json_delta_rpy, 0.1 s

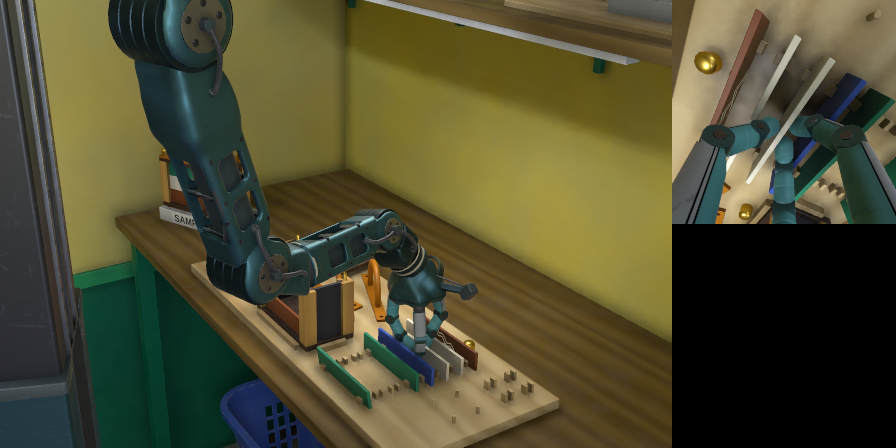R 445 244 50, 6 2 -100, -94 -34 -7, 12, tips 0 -14 153, 13 7 152, -12 7 153. Base. Camera 69 -985 813, 18 90 -39, 98 -19 -1

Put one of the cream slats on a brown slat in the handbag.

{"arm": {"position": {"x": 0.1, "y": -0.2, "z": -0.9}, "grip": 0.00, "thumb": {"thumb_x": 0.0, "thumb_y": 2.6, "thumb_z": 0.1}, "index": {"index_x": -1.4, "index_y": -0.8, "index_z": 0.1}, "middle": {"middle_x": 2.1, "middle_y": -1.2, "middle_z": 0.2}}}
